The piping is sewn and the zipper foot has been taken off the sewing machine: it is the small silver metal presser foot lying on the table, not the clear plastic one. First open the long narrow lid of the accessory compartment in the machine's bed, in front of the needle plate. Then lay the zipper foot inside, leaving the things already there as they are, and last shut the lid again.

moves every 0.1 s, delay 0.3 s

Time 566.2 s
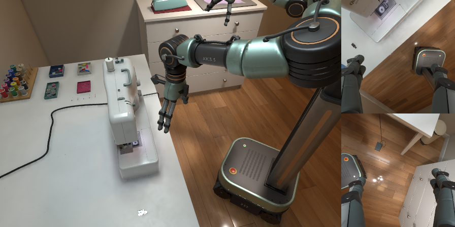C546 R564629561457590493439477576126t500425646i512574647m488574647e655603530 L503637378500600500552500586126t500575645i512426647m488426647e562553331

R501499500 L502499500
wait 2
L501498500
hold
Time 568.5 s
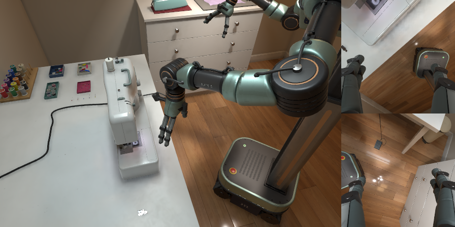C546 R564648561457590493439477576126t500425646i512574647m488574647e655620529 L503656378500600500552500586126t500575645i512426647m488426647e563573332

R502499501 L502498500
hold
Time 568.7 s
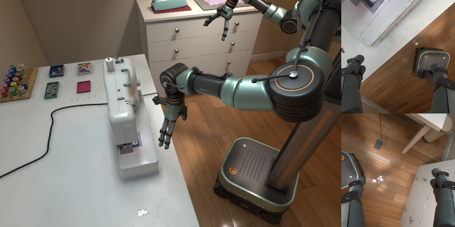C546 R564651561457590493439477576126t500425646i512574647m488574647e655624529 L503660378500600500552500586126t500575645i512426647m488426647e562576331

hold
R501500500 L502500504500509502500t500496500i500504500m500504500
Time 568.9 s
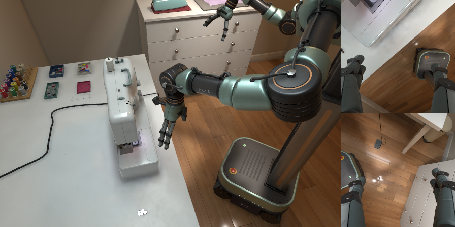C546 R564651561457590493439477576126t500425646i512574647m488574647e655625530 L503660378500600500552500586126t500575645i512426647m488426647e561575331

L502500509500518504500t500488500i500512500m500512500
L502500512500524505500t500488500i500512500m500512500
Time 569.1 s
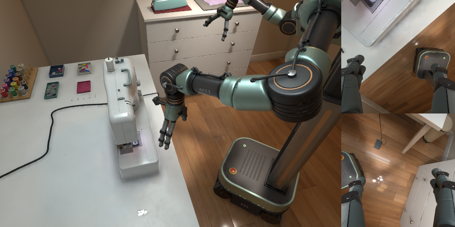C546 R564651561457590493439477576126t500425646i512574647m488574647e655625530 L503660378500600500552500586126t500575645i512426647m488426647e562575331

L501500511499525506500t500490500i500511500m500511500
L501501512499527506500t500493500i500511500m500511500
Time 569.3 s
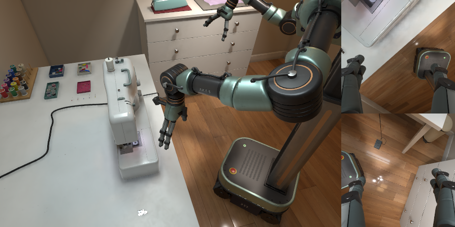C546 R564652561457590493439477576126t500425646i512574647m488574647e655625530 L503660378499600500555500583126t500574646i512427647m488427647e562575331

L501501512498528506500t500494500i500511500m500511500
L500501512497530507500t500495500i500511500m500511500
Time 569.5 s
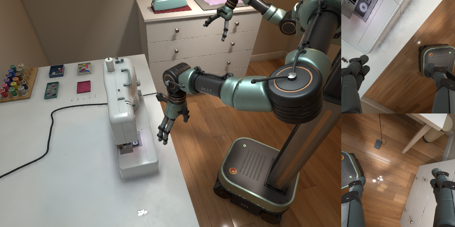C546 R564652561457590493439477576126t500425646i512574647m488574647e655625530 L503660381496600500568502573111t500565646i512436647m488436647e563577331

L500502512496532507500t500494499i500511498m500511498
L500502512496533507500t500493499i500511494m500511494
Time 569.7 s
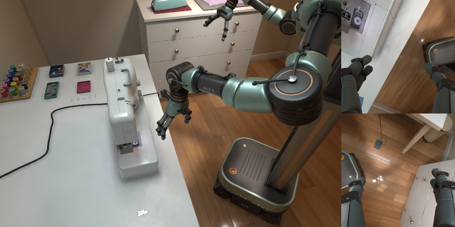C546 R564652561457590493439477576126t500425646i512574647m488574647e655625530 L503661383492600501581506558101t500560646i512442647m488442647e564579331

L499502512495534508500t500492500i500508494m500508494
L499502511493534508500t500491499i500505494m500505494
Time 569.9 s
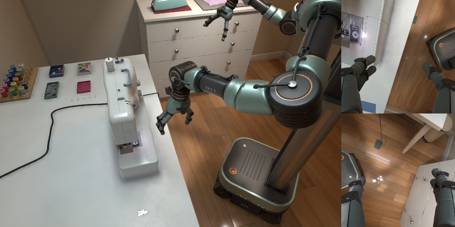C546 R564652561457590493439477576126t500425646i512574647m488574647e655625530 L502661386487599501591511539091t500557646i512449647m488449647e565582332

L499503510492535508500t500491495
L498503510491536509500t500492494i500500499m500500499
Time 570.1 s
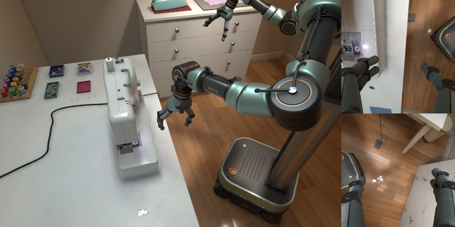C546 R564652561457590493439477576126t500425646i512574647m488574647e655625530 L502662389483598502597517516079t500553645i512457645m488457645e567585333

L497503509490536509500t500495501i500505498m500505498
L497503509489537509500t500501500i500500499m500500499
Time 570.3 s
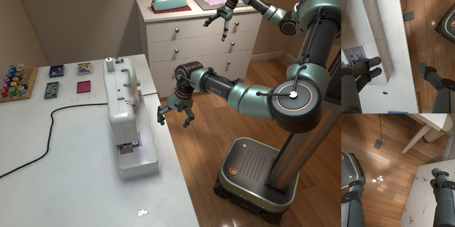C546 R564652561457590493439477576126t500425646i512574647m488574647e655625530 L501662391477597502597523491070t500548645i512461641m488461641e569589334

L497503508488536509500t500497499i500501500m500501500
L496504507486536510500t500491497i500504500m500504500
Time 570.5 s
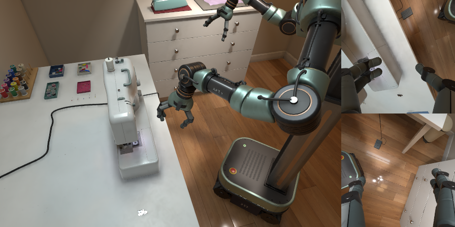C546 R564652561457590493439477576126t500425646i512574647m488574647e655625530 L501663393472596503590527465063t500542642i512462639m488462639e571592335

L496504506485536510500t500498496i500499500m500499500
L495504505484535509500i500498500m500498500
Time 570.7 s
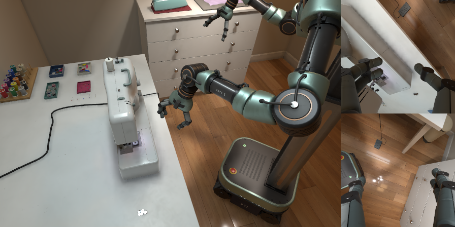C546 R564652561457590493439477576126t500425646i512574647m488574647e655625530 L499664395466594503575529441060t500541643i512464638m488464638e573596336

L495505504483535510500
L494505503482535510500t500502499
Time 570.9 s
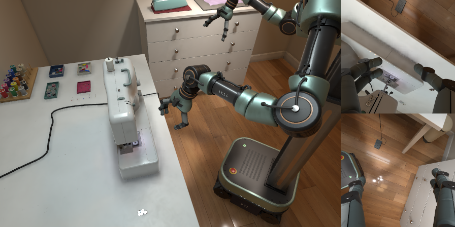C546 R564652561457590493439477576126t500425646i512574647m488574647e655625530 L498665397461592504555527421057t500538641i512464639m488464639e576599338

L494505502482534510500
L494505501482532509500
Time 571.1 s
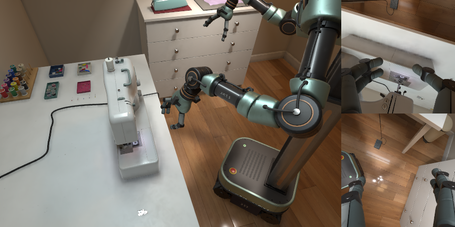C546 R564652561457590493439477576126t500425646i512574647m488574647e655625530 L497666398456590504532520407056t500537639i512464638m488464638e578602339

L493506500480531510500
L492505499480529510500
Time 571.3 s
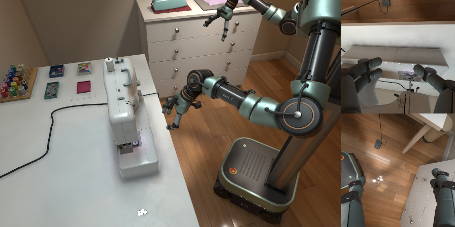C546 R564652561457590493439477576126t500425646i512574647m488574647e655625530 L495667398450587505506509401059t500538638i512462639m488462639e581605341

L493505498480528509500
L493506497480527509500
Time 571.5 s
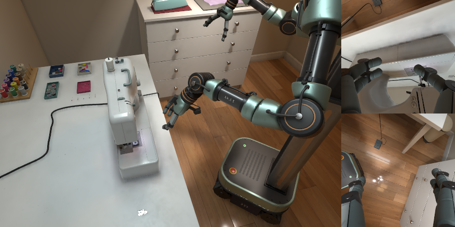C546 R564652561457590493439477576126t500425646i512574647m488574647e655625530 L494668399446584506482495402059t500539638i512462639m488462639e583606342

L492505497480525509500
L492505496480524509500
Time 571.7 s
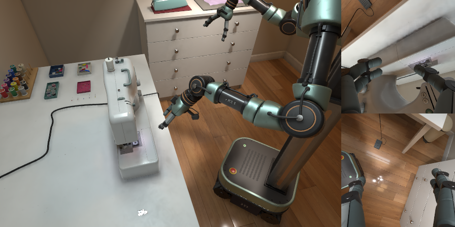C546 R564652561457590493439477576126t500425646i512574647m488574647e655625530 L492670399441581506463480409059t500539638i512462639m488462639e585608343

L492505496482521508500
L493505495488514505500
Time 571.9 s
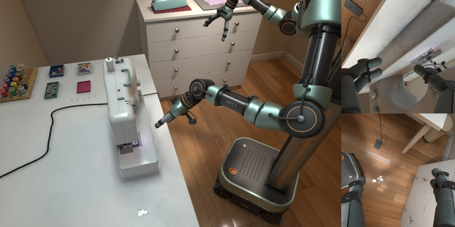C546 R564652561457590493439477576126t500425646i512574647m488574647e655625530 L490671398438578506448464422059t500539638i512462639m488462639e586609344

L493504495495506503500
L493503495498502501500
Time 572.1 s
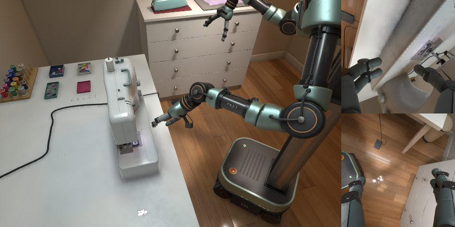C546 R564652561457590493439477576126t500425646i512574647m488574647e655625530 L488672397434575507438451438059t500539638i512462639m488462639e587611345

L494503496
L497502497
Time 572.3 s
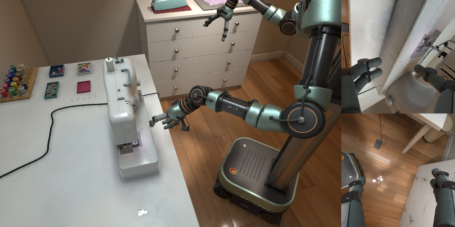C546 R564652561457590493439477576126t500425646i512574647m488574647e655625530 L486674396432573507434443451059t500539638i512462639m488462639e588611346

hold
L501499500
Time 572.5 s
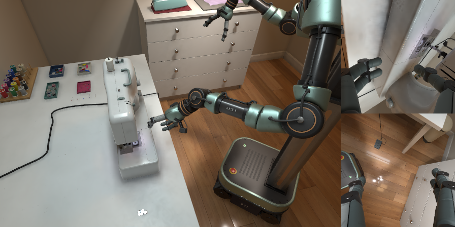C546 R564652561457590493439477576126t500425646i512574647m488574647e655625530 L485675395431572507434441454059t500539638i512462639m488462639e587612346

hold
L499500501
